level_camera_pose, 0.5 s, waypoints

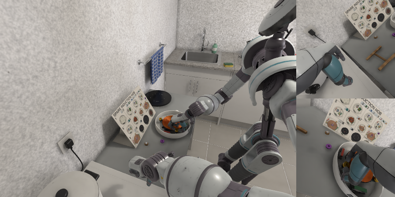R 175 875 859, -1 100 0, -89 0 45, 9, tips 23 35 133, 26 76 135, 9 55 88. L -66 747 433, -1 100 0, 77 1 -63, 50, tips 21 -10 153, 21 -106 155, 8 -54 93. Base. Camera 1702, -2 56 83, 100 4 0
R544719465499600500411500545009t500500500i500500500m500500500 L484687358499600500577501437050t500500500i500500500m500500500 B500500500

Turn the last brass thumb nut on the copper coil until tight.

R544718464499600502461498592000t502506498i501495498m500500492 L483687358499600500577501437049m500500499
